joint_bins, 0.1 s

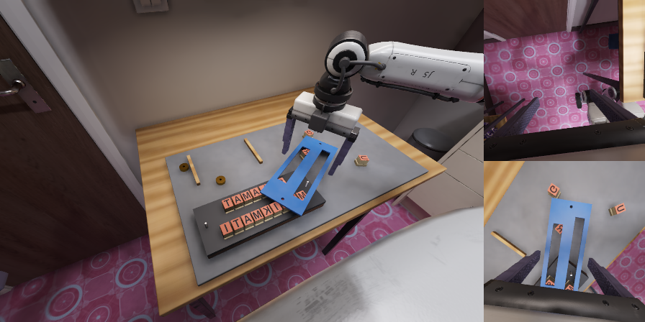R joints 97 74 -93 115 -87 92 102, 393 -348 84, 0 0 -100, -87 -49 0, 121. L joints 65 71 -44 123 96 -112 51, 350 330 140, 0 0 -100, 1 -100 0, 128. Torso joints 293. Base. Head -25 47. Camera 142 -34 461, 62 -29 -73, -42 -91 0

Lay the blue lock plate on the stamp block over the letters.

125 129 128 121 135 124 120 241 128 128 128 128 128 128 128 255 128 128 128 128 128 128
